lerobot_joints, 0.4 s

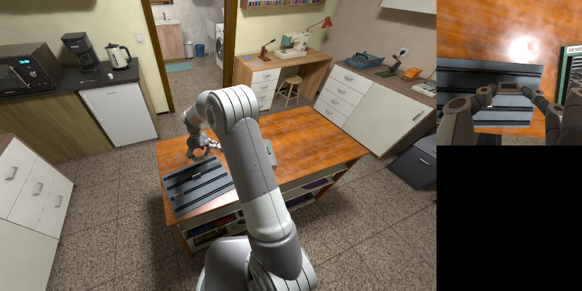R joints -21 41 2 91 -22 56 75, 625 212 105, 3 -6 -100, 45 -89 6, 45, tips 0 -35 176, 30 122 159, 0 34 178, -30 126 155. Torso joints 763. Camera 20 151 832, 68 -5 -73, -7 -100 0
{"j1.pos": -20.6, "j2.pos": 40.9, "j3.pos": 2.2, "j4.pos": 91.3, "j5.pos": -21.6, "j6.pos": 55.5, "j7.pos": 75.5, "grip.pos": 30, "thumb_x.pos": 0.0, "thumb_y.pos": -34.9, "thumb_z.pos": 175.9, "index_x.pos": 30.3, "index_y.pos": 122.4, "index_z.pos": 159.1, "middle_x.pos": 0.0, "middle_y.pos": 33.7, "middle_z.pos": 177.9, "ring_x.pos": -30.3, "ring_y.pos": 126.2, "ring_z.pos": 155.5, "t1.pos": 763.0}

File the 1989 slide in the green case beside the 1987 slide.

{"j1.pos": -17.6, "j2.pos": 40.0, "j3.pos": 2.2, "j4.pos": 88.0, "j5.pos": -22.5, "j6.pos": 60.4, "j7.pos": 68.9, "grip.pos": 20, "thumb_x.pos": 0.0, "thumb_y.pos": -27.8, "thumb_z.pos": 174.6, "index_x.pos": 30.3, "index_y.pos": 126.9, "index_z.pos": 155.2, "middle_x.pos": 0.0, "middle_y.pos": 23.1, "middle_z.pos": 175.3, "ring_x.pos": -30.3, "ring_y.pos": 125.6, "ring_z.pos": 156.0, "t1.pos": 762.9}
